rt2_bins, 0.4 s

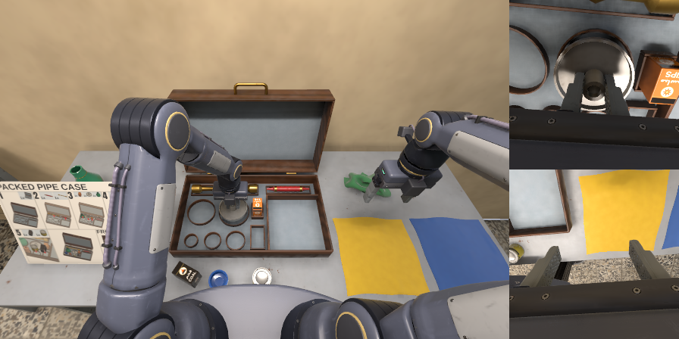R 352 -334 302, 0 0 -100, 0 -100 0, 87. L 463 78 66, 0 0 -100, -1 -100 0, 24. Base. Head 0 52. Camera 48 -1 800, 62 0 -78, 0 -100 0

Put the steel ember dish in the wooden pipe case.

0 128 128 128 128 128 128 53 127 127 122 128 128 128 211 128 128 128 128 128
